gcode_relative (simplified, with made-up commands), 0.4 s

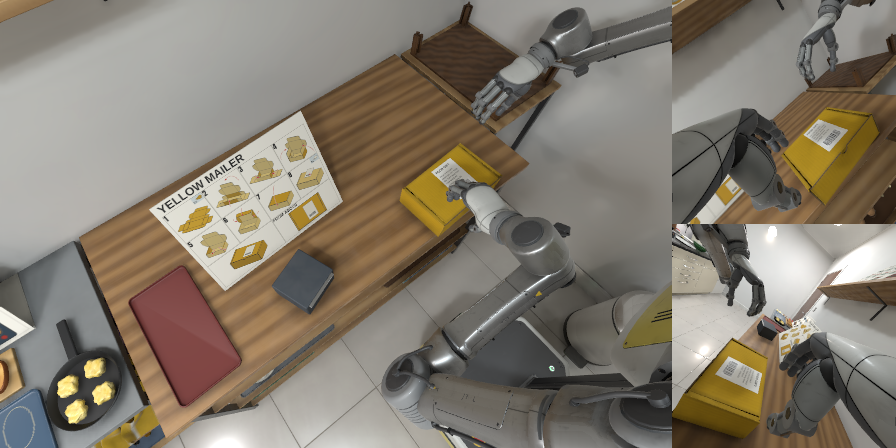R 611 -234 203, 4 34 -94, 10 93 34, 65, tips 12 10 133, 25 92 136, 6 91 136, -11 92 131. L 448 11 191, 25 -8 -97, -93 27 -26, 64, tips 12 -11 134, 25 -91 135, 7 -91 135, -11 -92 132. Base. Camera 311 451 916, 37 -22 -90, -59 -80 -5

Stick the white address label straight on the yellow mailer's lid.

T1 G91 G1 X-0.5 Y-1.0 Z0.0 A0.0 B0.0 C0.0 S64.2
T1 M100 (thumb) 0.0 0.6 1.0
T1 M100 (index) -0.1 -1.2 0.1
T2 G91 G1 X0.1 Y0.2 Z-0.4
